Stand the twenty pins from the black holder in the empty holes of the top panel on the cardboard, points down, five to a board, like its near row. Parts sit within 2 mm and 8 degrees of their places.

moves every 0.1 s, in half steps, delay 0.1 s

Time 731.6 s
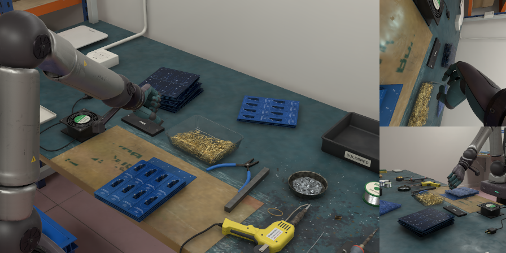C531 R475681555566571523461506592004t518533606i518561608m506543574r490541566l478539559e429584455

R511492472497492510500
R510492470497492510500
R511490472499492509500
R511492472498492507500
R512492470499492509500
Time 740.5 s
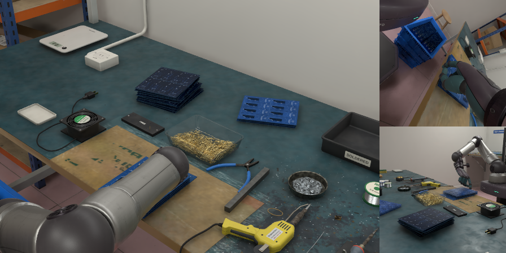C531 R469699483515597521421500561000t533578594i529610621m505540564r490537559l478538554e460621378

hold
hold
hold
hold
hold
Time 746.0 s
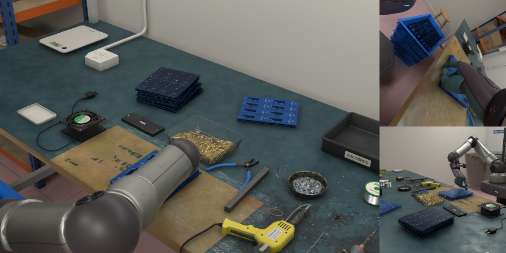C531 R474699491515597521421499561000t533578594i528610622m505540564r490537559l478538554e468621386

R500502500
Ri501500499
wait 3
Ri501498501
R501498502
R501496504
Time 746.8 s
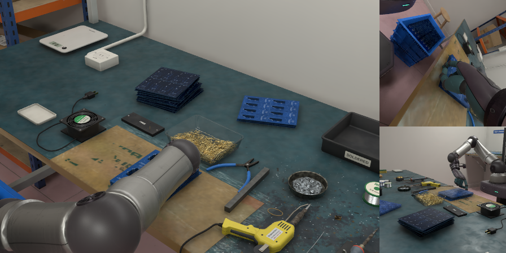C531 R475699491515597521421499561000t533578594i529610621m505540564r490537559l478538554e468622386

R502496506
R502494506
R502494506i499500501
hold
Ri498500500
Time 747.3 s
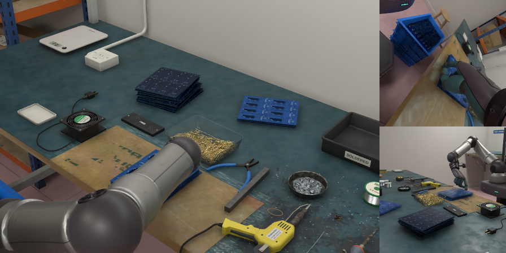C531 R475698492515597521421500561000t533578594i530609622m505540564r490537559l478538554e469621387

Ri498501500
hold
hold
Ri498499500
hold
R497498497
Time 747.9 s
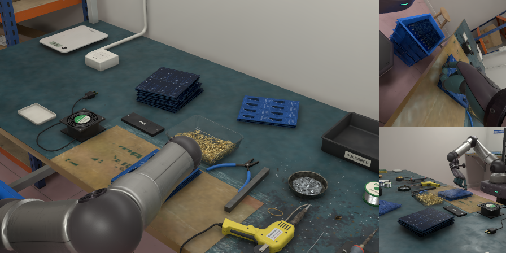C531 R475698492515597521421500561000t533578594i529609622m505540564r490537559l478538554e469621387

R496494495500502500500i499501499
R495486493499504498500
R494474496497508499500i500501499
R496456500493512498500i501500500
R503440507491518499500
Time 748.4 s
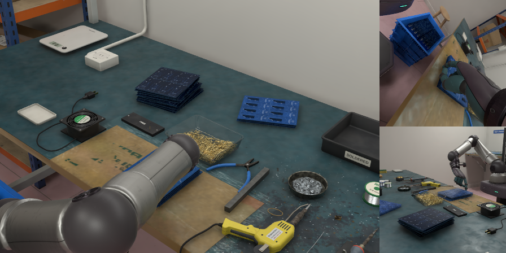C531 R475696491516597519423500563000t533578594i528610621m505540564r490537559l478538554e465618386

R516430526489524498500
R531432546486528497500
R544444569483532496500
R551460581483534496500
R555474586483536496500
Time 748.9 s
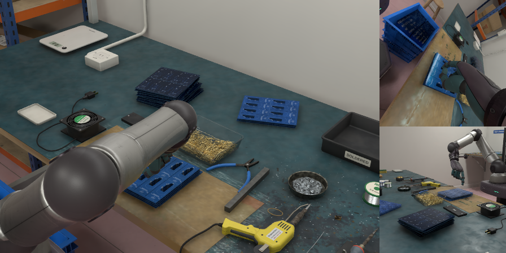C531 R480682499521598505436509577000t533578594i528610621m505540564r490537559l478538554e461604400

R557486587483534496500
R557498587483534496500
R555512586483534496500
R547530578485534495500
R539544567485532495500
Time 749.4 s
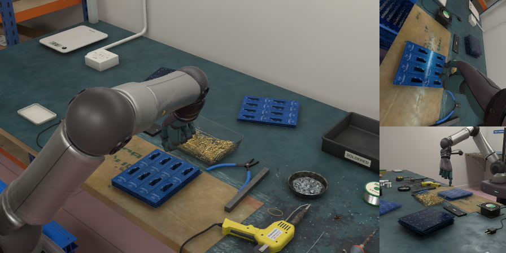C531 R493681518522597487459521589000t533578594i528610621m505540564r490537559l478538554e466599426

R523556543487526494500
R509556524490520495500
R500546506492514497500
R496530501497510497500
R497516497
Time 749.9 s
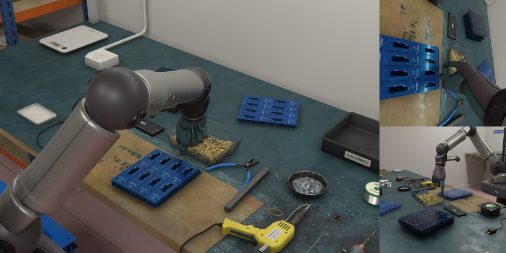C531 R497692525521594474476531592000t533578594i528610621m505540564r490537559l478538554e468600438

R497506499500502500500
hold
hold
hold
R499498498
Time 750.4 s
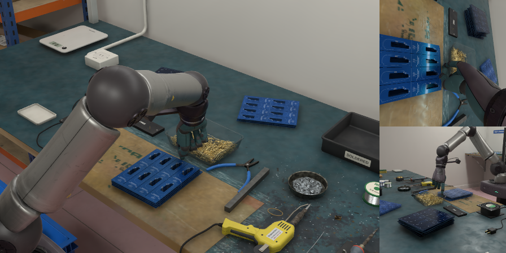C531 R497693525521594474476531592000t533578594i528610621m505540564r490537559l478538554e468600438

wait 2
R499504498
R499508498
R499508498
hold
R495500493
R491500488
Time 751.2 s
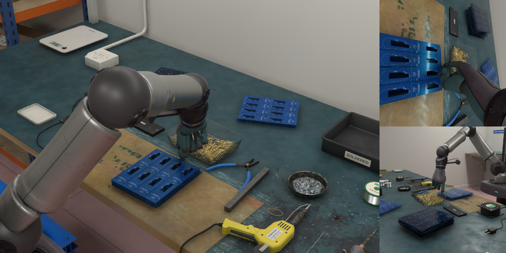C531 R497695525521594474476531592000t533578594i528610621m505540564r490537559l478538554e468600438

R488498485
R488498485
R488498485
R488498485i501499501
R488498485
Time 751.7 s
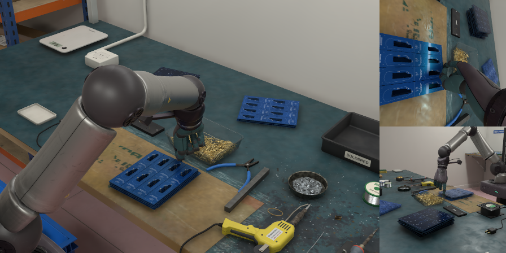C531 R494694522521594474477531592000t533578594i528611621m505540564r490537559l478538554e466598436

R488500485i502498501
R491500488i502499500
Ri502498500
hold
hold
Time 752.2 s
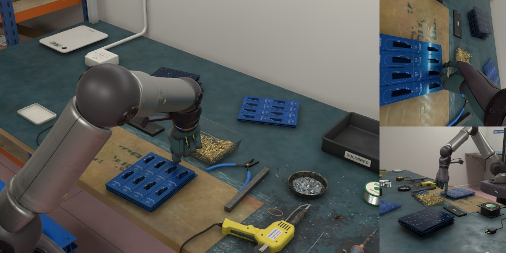C531 R493694520521594474477531592000t533578594i529610621m505540564r490537559l478538554e465597435

hold
hold
hold
Ri500498501
R499498496
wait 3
R497500493
R493500488i500498501
R492500484
R489500483i501497501
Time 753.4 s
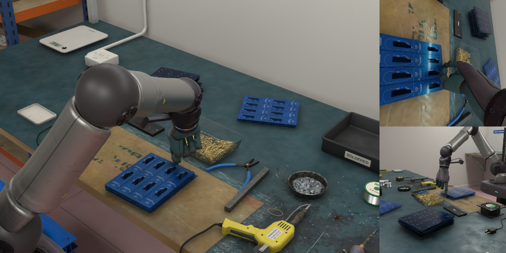C531 R492694519521594474477530592000t533578594i528610621m505540564r490537559l478538554e463596434

R489500483
R489500483
R489498483
R490498485
Ri501499500
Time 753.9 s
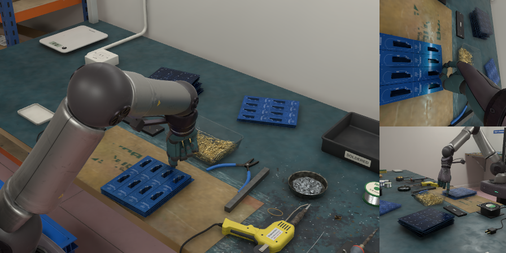C531 R490694516521594474477530592000t533578594i529609622m505540564r490537559l478538554e461595431

R495500493
hold
Ri501500500
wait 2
R499498496
R496498495
hold
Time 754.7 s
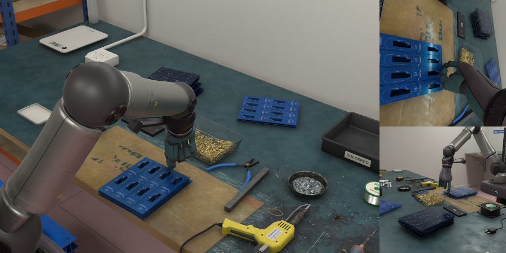C531 R490694514521594474477531592000t533578594i529610621m505540564r490537559l478538554e460595431

hold
R501496502
R503492503
R503486503502498499500
R503478501504496499500i500501500
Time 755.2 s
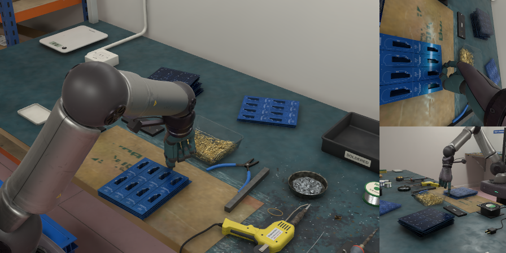C531 R490694515521594474476531592000t533578594i530609621m505540564r490537559l478538554e460594431

R500466494507492497500i499501500
R495454487510486494500e482492458
R485444467514482492500
R472442451517478494500
R459454432519476493500
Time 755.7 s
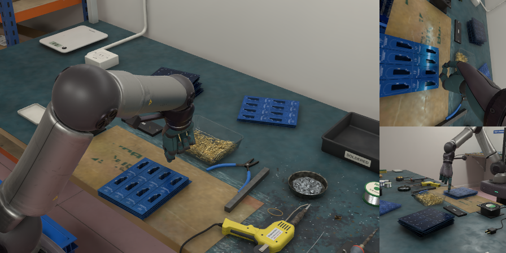C531 R489685512526595483469525592000t533578594i529610621m505540564r490537559l478538554e454592420

R449468423521474492500
R444484416521472492500
R443494413522472491500
R443504413522472491500
R444512415521474492500e471588353
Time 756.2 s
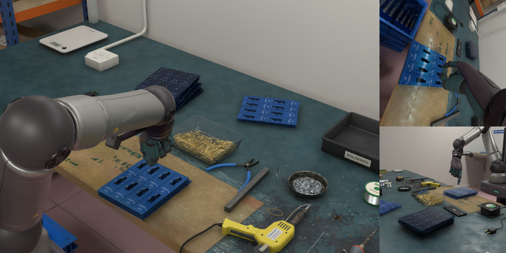C531 R478680496534594504452513587000t533578594i529610621m505540564r490537559l478538554e443598393

R448520426519476493500e502624354
R456526436515480494500e533666359
R462532446515482494500e553700375
R472546455515482494500e550712401
R475558463515480494500e540722427
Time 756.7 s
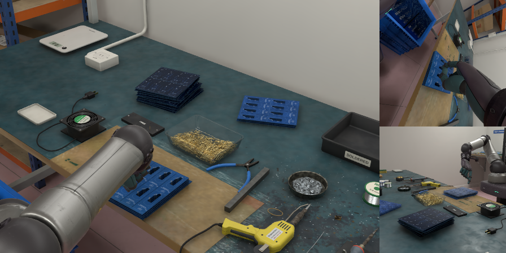C531 R468685482537590523438505579000t533578594i529610621m505540564r490537559l478538554e448633363

R484566476515482494500e527698458
R493566492513484495500e514650475
R501556502509486495500e510594492
R503542507507490495500e506554500
R502524506e503524501
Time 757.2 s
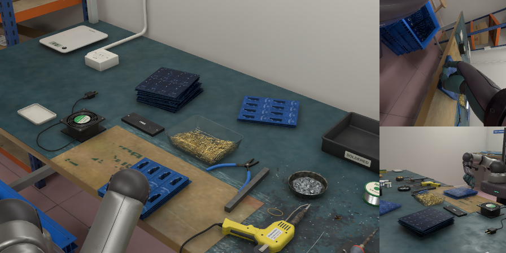C531 R466698479537586537429500570000t533578594i529610621m505540564r490537559l478538554e452664357

R501512504502498499500
hold
hold
hold
hold
hold
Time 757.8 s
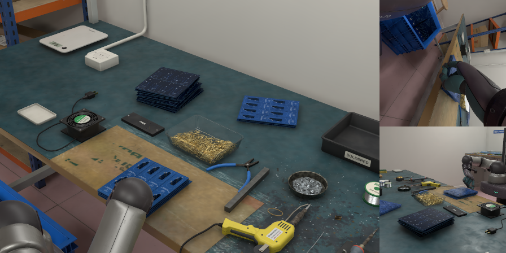C531 R466700479537585538428500569000t533578594i529610621m505540564r490537559l478538554e452666357

hold
hold
hold
R501500502
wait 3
R500500504
R502498506
R503498507
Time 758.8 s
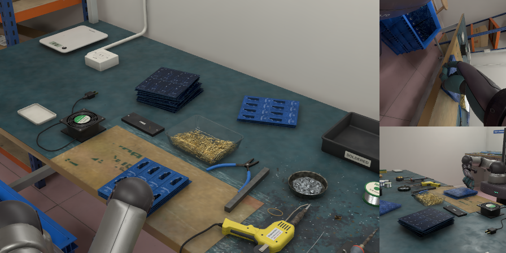C531 R466700480537585538428500569000t533578594i529610621m505540564r490537559l478538554e453665358

R505498507
R502498506
R501498504
R501496502
R501496502
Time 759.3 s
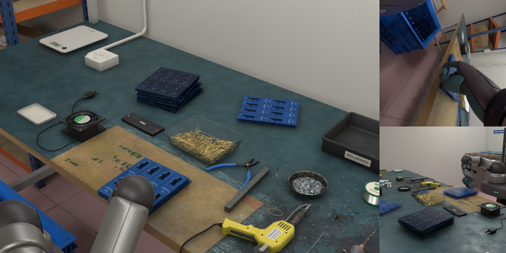C531 R467700481537585538428500569000t533578594i529610621m505540564r490537559l478538554e454664358

R501496502
hold
hold
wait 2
R497500499
R497502497502498499500
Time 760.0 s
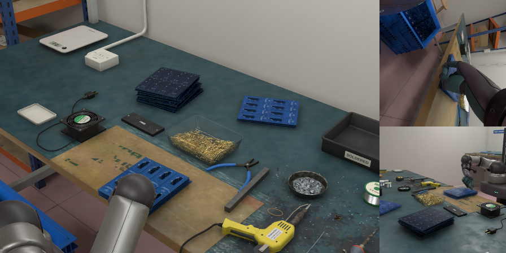C531 R467699481537585538428500569000t533578594i529610621m505540564r490537559l478538554e454664359

R497500497505492492500
R498498501510484481500
R500496504515478473500
R500496506516474470500e490566497
R500496504516474470500e489582500
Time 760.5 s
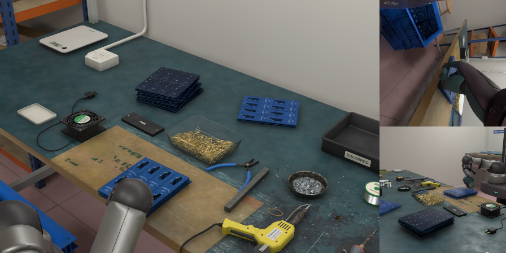C531 R467698482543574551419506559000t533578594i529610621m505540564r490537559l478538554e452672357

R500494504516474470500e493594509
R498494505516474470500e492598514
R498494505515476473500e495592519
R498496505510484481500
R499498503
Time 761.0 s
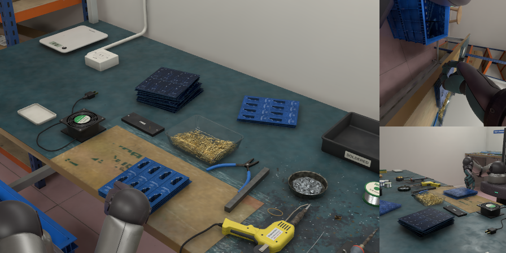C531 R467697483546560565413516547000t533578594i529610621m505540564r490537559l478538554e450692360

hold
hold
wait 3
R501500504
R502500506
R505500509
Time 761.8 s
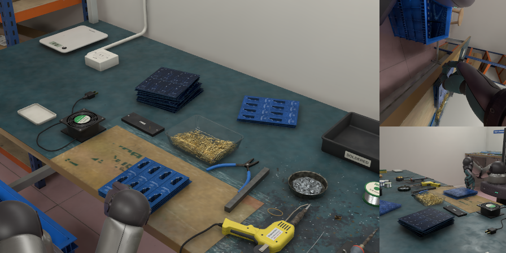C531 R467697484546559566413517546000t533578594i529610621m505540564r490537559l478538554e451692360

R505500509
hold
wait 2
R500498500
R501496502
hold
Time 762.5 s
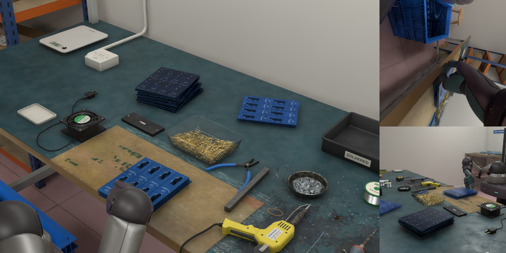C531 R468697485546559566413517546000t533578594i529610621m505540564r490537559l478538554e452691361

R501496502
hold
hold
R498500501
Ri499499500
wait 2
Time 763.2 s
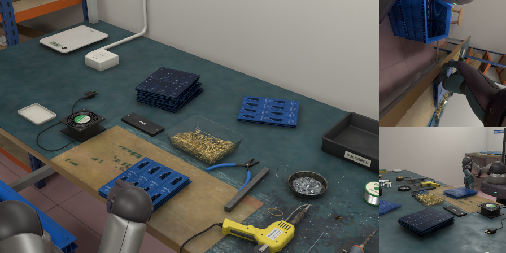C531 R468696485546559566413517546000t533578594i529610621m505540564r490537559l478538554e453691361

R500498500
R500496500
hold
R500496500
Ri499500500
Ri499500500
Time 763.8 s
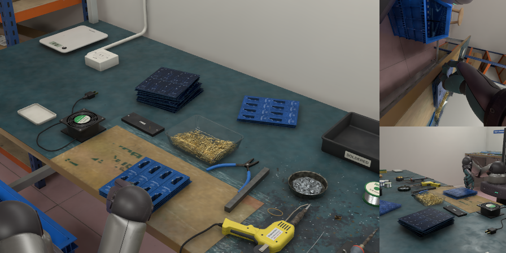C531 R468696485546559566413517546000t533578594i529610621m505540564r490537559l478538554e453690361

hold
hold
Ri499500500
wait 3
R499498498
R499498496
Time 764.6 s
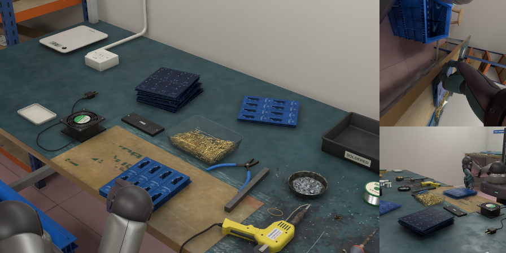C531 R468696485546559566413517546000t533578594i528610621m505540564r490537559l478538554e453690361

R502494495i499499501
R505492496i500499500
R508494499i501500500
R506498504
R505500507
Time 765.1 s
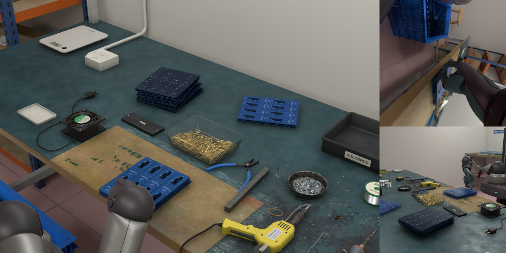C531 R469695484546559566413517546000t533578594i529610621m505540564r490537559l478538554e453690361

R505500509
R506500510e514502509
R506500510
hold
Ri500499501
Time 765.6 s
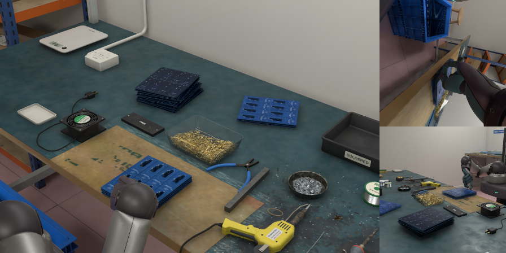C531 R470695486546559566413517546000t533578594i529610621m505540564r490537559l478538554e455690362

hold
hold
Ri499500500
hold
hold
R501500504
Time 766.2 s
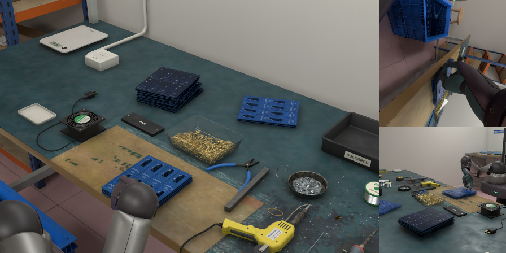C531 R470695486546559566413517546000t533578594i529611621m505540564r490537559l478538554e455690362

R502500506
R505500509i500500499
R506500510
R506500510i500498500
R506500510
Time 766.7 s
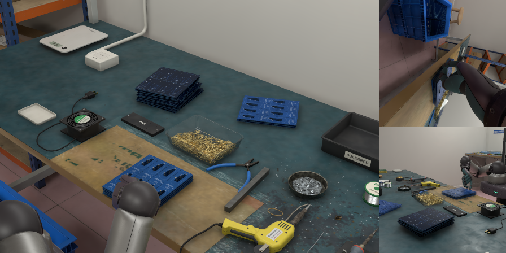C531 R471695487546559566413517546000t533578594i529611620m505540564r490537559l478538554e458689363

R506500510i500497501
R506500510
R504500509i500497501
Ri500497501
R501500502
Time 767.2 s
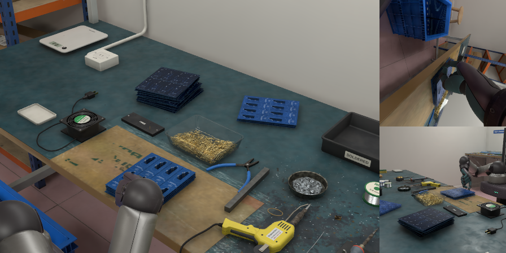C531 R472695489546559566413517546000t533578594i529609621m505540564r490537559l478538554e460688364

Ri499497501
hold
hold
hold
R497498499i500498501
R497496497498500501500
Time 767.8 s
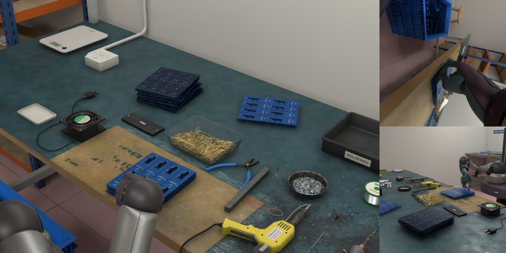C531 R473695489546559566413517546000t533578594i529608621m505540564r490537559l478538554e460688364

R499498496489504511500i500499501
R504502499480510521500i500503500
R504504500473514530500i500503499
R504506500469516531500e545430523
R504506499468514534500
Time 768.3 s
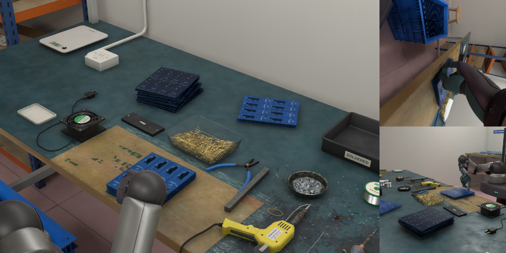C531 R473695488541572556414512549000t533578594i529609622m505540564r490537559l478538554e466678366

R506506498468514534500
R506506498470514533500
R504506499470516533500
R504506499469516531500
R503506497471514530500
